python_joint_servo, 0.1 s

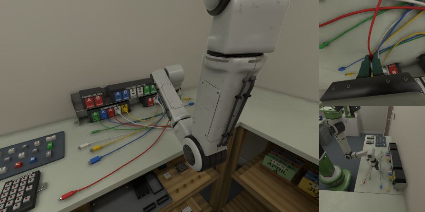R joints 27 1 -18 119 -5 -95 11, 747 -147 60, 39 -15 -91, 36 93 0, 11. Torso joints 550. Base. Camera 167 245 419, 78 -44 -45, -51 -86 -3
arm.servo_j([0.466, 0.010, -0.323, 2.074, -0.090, -1.664, 0.194])
arm.gripper.move(0.011)
torso.move(0.550)
base.move(0.000, 0.000, 0.000)

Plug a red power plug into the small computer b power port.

arm.servo_j([0.447, 0.116, -0.332, 1.966, 0.003, -1.636, 0.089])
arm.gripper.move(0.000)
